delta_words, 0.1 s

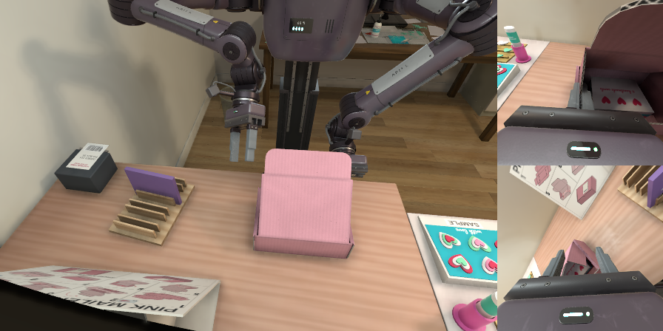R -25 453 481, -8 67 -73, -57 58 59, 60. L 234 554 423, -10 37 -92, -99 0 11, 2. Base. Camera 1498, -1 71 71, 100 2 0

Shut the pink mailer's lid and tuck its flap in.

R left 4 up 18 near 4 tipnear 1 cw 10 tipright 11 L right 1 down 1 tipaway 0 open 1
